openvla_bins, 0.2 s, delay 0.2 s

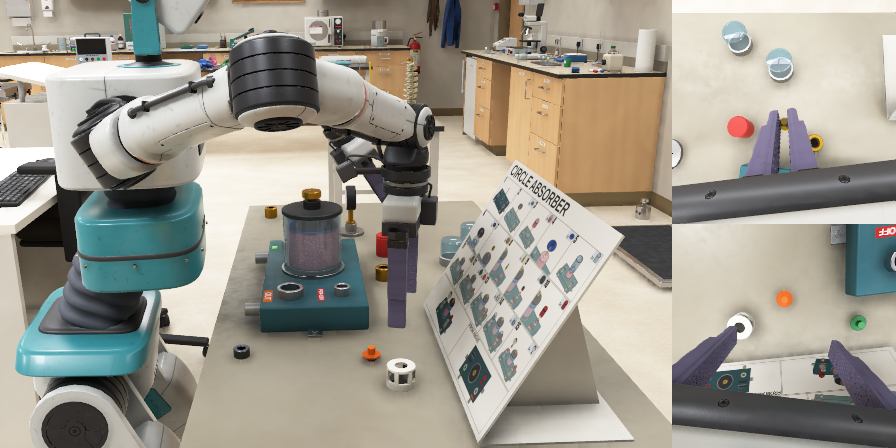R 99 113 1034, 1 96 29, 22 -28 93, 120. L 110 -37 1395, 53 77 37, 24 28 -93, 11. Base. Camera 506, -1 -96 -29

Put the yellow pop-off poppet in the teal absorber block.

128 128 128 128 128 128 240 110 133 86 129 136 130 15 128 128 128
